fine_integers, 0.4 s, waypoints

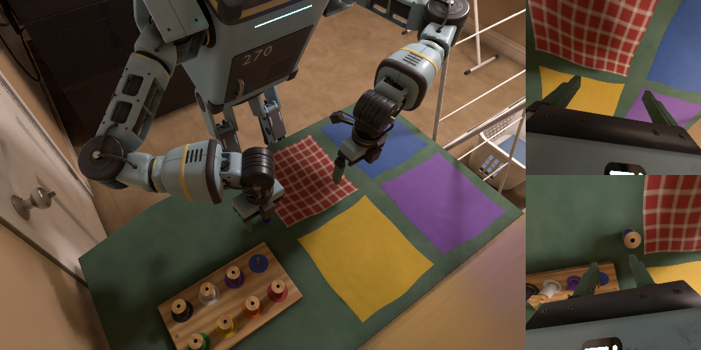R 430 -267 883, 1 1 -100, -3 100 1, 54. L 465 11 923, 0 0 -100, 0 100 0, 110. Base. Camera 771 -491 1645, -48 33 -81, 57 82 0
42989,-26705,88310,-459,31330,90,5393,46464,1083,92307,6,-31410,3,11000,0,0,0

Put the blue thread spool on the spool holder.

40567,-22665,85400,-592,31386,177,5403,46471,1105,92324,11,-31418,6,11000,-7,-14,0
